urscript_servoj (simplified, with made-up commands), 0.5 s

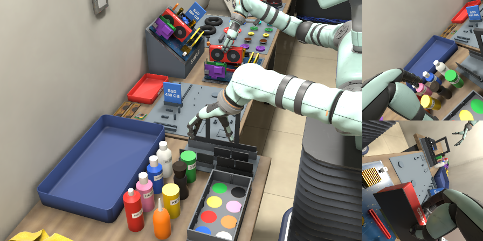R joints 49 62 -5 88 128 -104 -43, 576 -333 120, 38 1 -92, 0 100 1, 22, tips 13 22 104, 17 56 105, 4 57 105. L joints 70 129 -46 123 -90 66 -173, 425 406 234, -6 0 -100, -100 -1 6, 81, tips 13 10 103, 18 -89 104, 3 -90 105. Torso joints 157. Base. Camera 216 1151 841, 30 -76 -58, -94 -34 -4
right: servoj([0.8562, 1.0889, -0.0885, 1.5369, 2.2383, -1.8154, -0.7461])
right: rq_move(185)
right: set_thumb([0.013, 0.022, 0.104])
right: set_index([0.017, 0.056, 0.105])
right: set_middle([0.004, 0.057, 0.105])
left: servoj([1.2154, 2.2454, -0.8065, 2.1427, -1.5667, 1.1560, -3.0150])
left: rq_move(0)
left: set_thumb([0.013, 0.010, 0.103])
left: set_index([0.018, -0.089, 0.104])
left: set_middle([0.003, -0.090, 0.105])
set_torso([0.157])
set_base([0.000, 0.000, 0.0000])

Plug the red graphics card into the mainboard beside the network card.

right: servoj([0.8109, 1.0596, -0.0820, 1.5429, 2.1919, -1.7846, -0.7860])
right: rq_move(232)
right: set_thumb([0.014, 0.036, 0.100])
right: set_index([0.017, 0.047, 0.102])
right: set_middle([0.004, 0.052, 0.104])
left: servoj([1.2155, 2.2463, -0.8074, 2.1437, -1.5666, 1.1551, -3.0147])
set_base([0.000, 0.000, 0.0002])
